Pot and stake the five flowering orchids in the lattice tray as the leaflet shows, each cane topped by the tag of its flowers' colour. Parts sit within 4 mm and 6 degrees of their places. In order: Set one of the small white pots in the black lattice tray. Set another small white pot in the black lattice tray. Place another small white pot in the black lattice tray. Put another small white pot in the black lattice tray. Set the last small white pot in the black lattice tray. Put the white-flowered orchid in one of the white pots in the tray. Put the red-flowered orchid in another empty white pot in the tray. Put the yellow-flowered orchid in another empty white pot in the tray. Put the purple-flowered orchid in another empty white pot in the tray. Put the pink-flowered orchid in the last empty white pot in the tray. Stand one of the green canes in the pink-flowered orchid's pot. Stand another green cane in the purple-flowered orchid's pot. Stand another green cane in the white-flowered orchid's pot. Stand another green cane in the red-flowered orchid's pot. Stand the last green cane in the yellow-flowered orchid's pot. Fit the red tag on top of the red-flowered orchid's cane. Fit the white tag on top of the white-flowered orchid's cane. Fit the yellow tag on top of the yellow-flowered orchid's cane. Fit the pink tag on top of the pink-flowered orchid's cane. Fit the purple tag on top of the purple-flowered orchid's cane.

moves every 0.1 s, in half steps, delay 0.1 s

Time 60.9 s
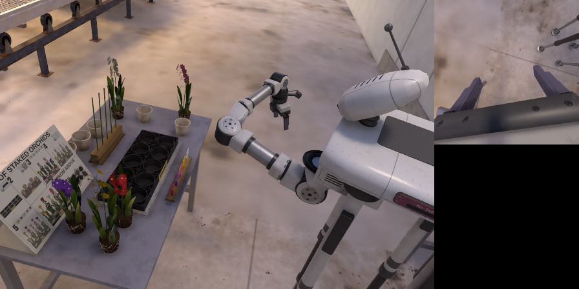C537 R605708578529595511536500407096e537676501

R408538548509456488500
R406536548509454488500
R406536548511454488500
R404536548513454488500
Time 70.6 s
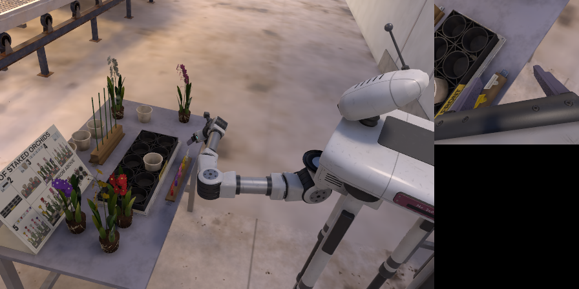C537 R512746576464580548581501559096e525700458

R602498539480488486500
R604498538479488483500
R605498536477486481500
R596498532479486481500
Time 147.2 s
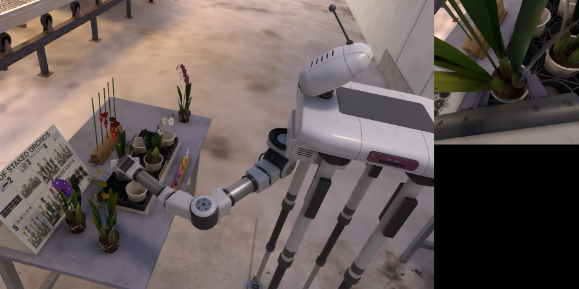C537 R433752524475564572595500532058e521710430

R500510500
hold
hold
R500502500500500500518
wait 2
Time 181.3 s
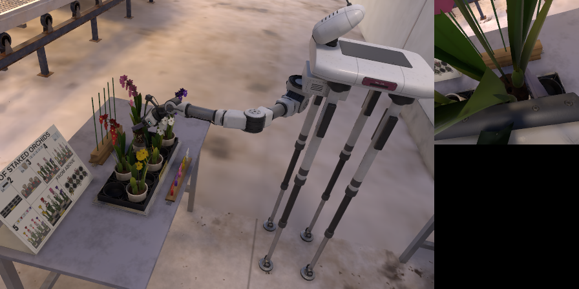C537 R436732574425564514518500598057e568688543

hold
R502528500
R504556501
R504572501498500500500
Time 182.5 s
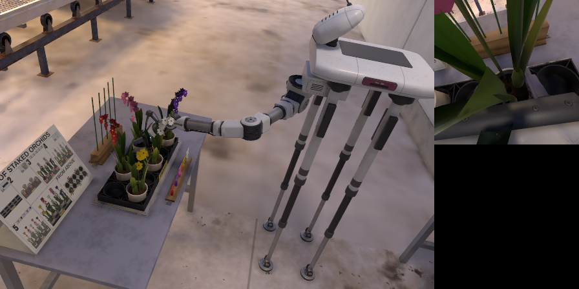C537 R437753574425565513518501598057e567698544

hold
R500502500500500500519
hold
hold
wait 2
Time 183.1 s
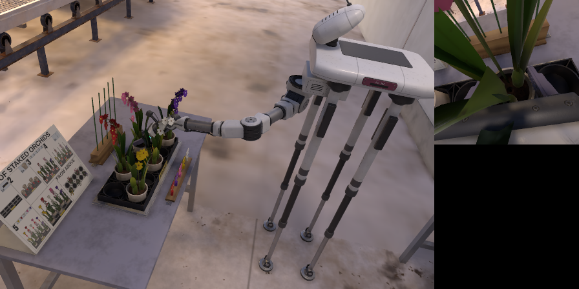C537 R437753574425565513518501598076e567698544

hold
R511490498
R530474494
R545460491
R551456490
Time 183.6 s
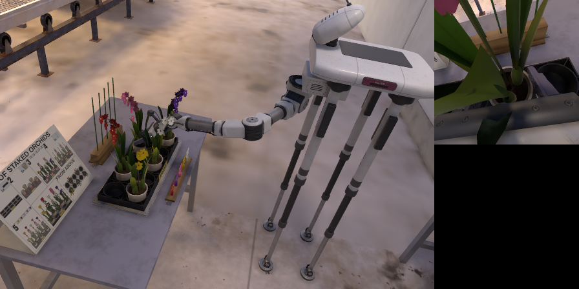C537 R440751573425565513518501598076e569696541

R549454490
R545450491500498498500
R533442490500494498500
R516432493500490498500
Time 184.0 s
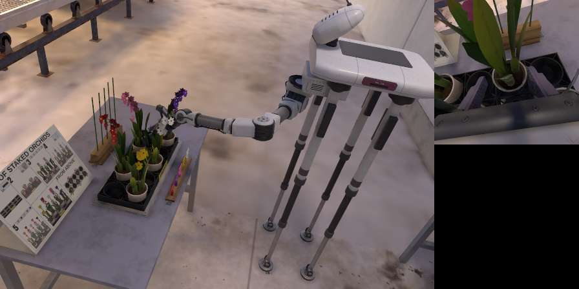C537 R450741571425565512518501598076e579690534

R499422494501486496460
R487410495499482494460
R478400496499478494460
R475396495499478494500e474432536
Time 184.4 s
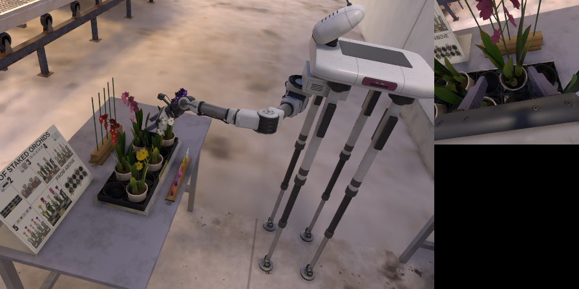C537 R450722569426567504506501600072e578676537

R478396498499484494462
R484394501499490494500
R496396507499504494500
R513396515500520492500
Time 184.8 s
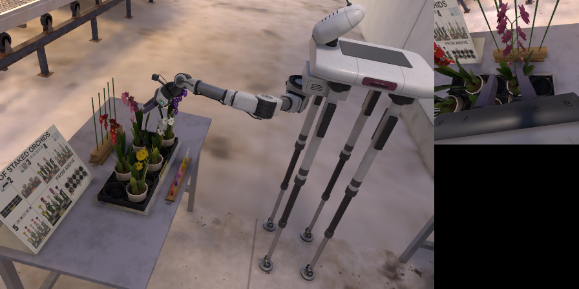C537 R447700569429570496496501600036e574665543

R529406518500536492500
R540420523500548492500
R543442521499550494500
R537458518499544494500
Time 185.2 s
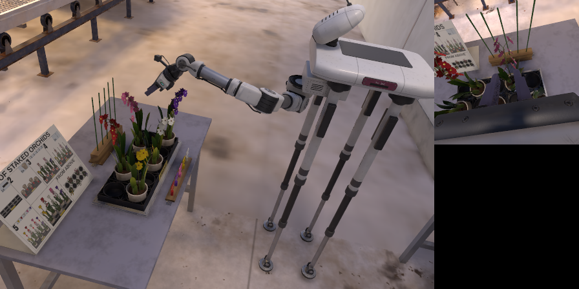C537 R453681574435575515524501597026e576663543

R526476512499530496500
R513490507
hold
R500500500500500500500
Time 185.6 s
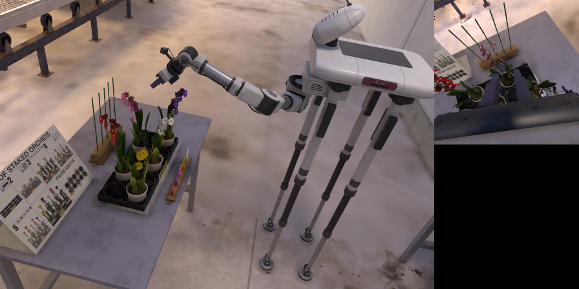C537 R458677576440576526541500591026e576663542

hold
hold
B503501500
B512504500
B525507500
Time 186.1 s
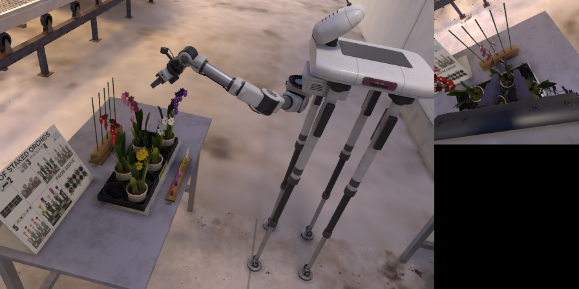C537 R457676576440576526541501591026e574663542

B539510501
B550513501
B557516501
B561517501
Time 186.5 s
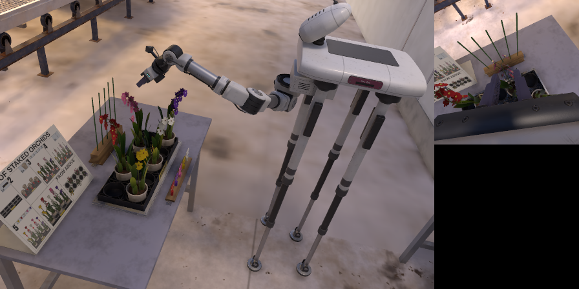C537 R436677574440576526540501591026e554663541

B562517501
B559516501
B553515500
B545512500
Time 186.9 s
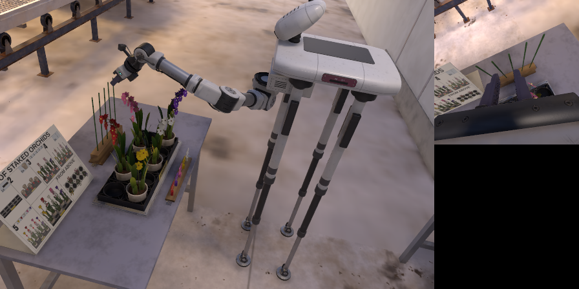C537 R410677571441576526540500592026e528663538

B534509500
B521506501
B508503501
hold
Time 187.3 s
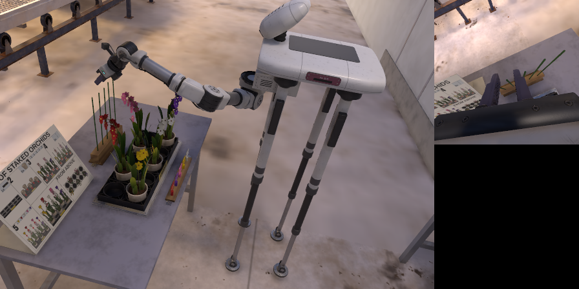C537 R399677570441576526540500592026e518663538

hold
hold
hold
hold
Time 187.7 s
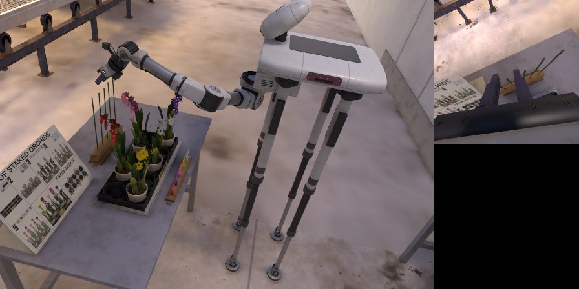C537 R400677570440576526540500592026e518663537

hold
R500500500
hold
hold
R499504504
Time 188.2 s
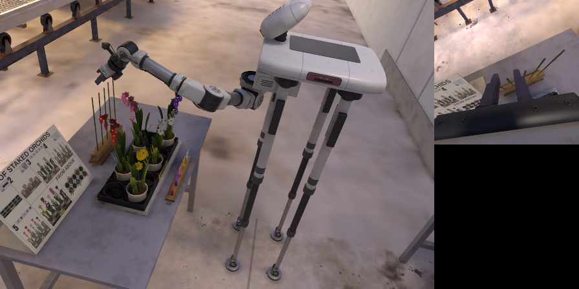C537 R400677570440576526540501592026e518663537

R495520524496506491500
R492536549490512480500
R500538578486510469500
R516528591483504464500
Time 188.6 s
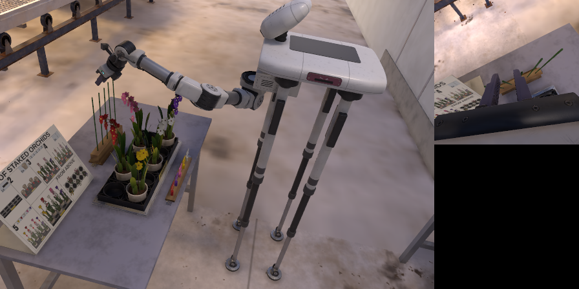C537 R399682577449582525545500589026e511662545

R530508584482498468500
R531496566485496474500e464484554
R521494537491496484500e475500532
hold
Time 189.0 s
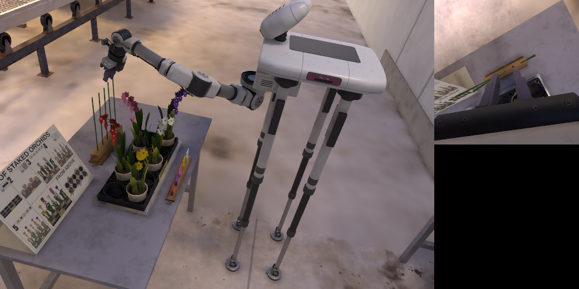C537 R404684592467593516544500590026e504658554

R500500500
hold
R500504502
R491526504
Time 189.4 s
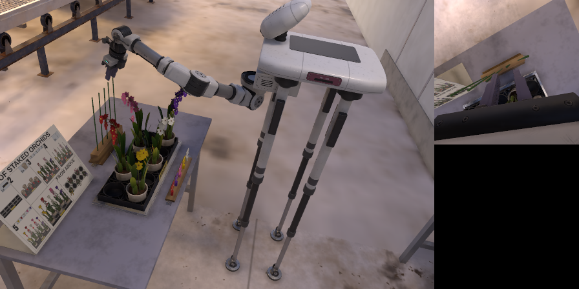C537 R405683594469594514543500590026e503658556

R484548507
R480564510
R480564510
R484554509
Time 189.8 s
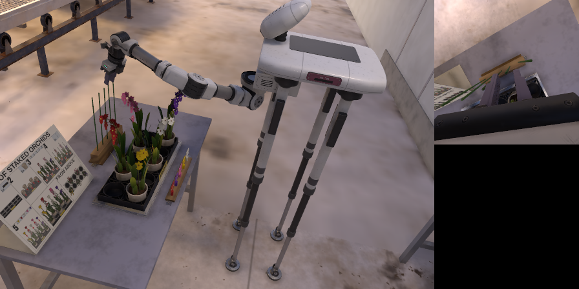C537 R402694595470594514543500590026e500664556

R488538508500500500474
R493522505
R496510501
hold
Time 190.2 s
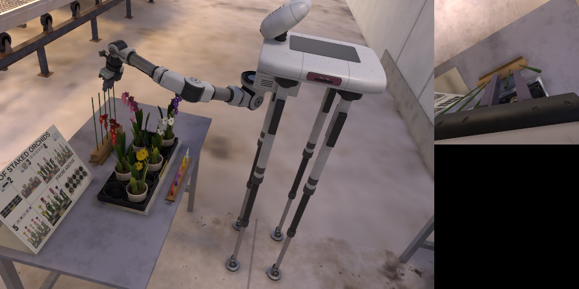C537 R399701596470594514543500590020e499666556

hold
hold
hold
hold
R500474502
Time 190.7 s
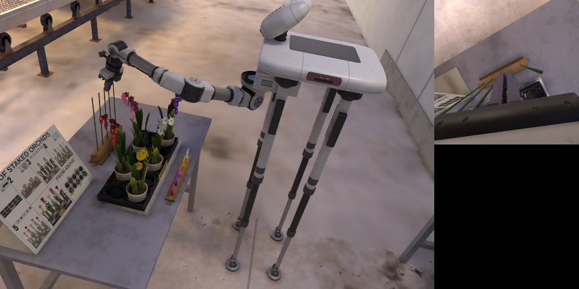C537 R399701596469594514543501590004e499667556

R500446502
R502430502
R504430499
R517436497502502498500
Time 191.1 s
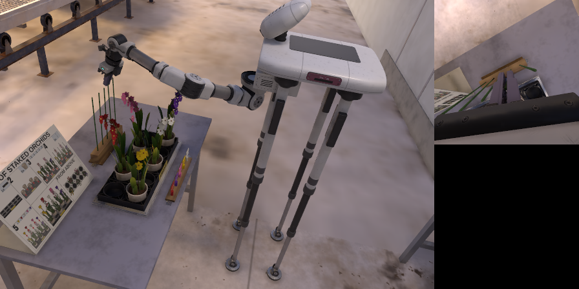C537 R399690596469594514543501590004e499661560

R537444491502504498500
R564456485500506500500
R586466481500506500500e551498433
R597470477e560506427
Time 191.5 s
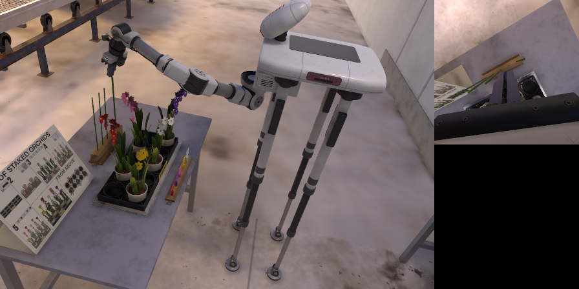C537 R407680595470594515546500589004e504657556

R599472474e565498432
R600466472500492498500e571484441
R596458469500482498500
R585456456500470498500
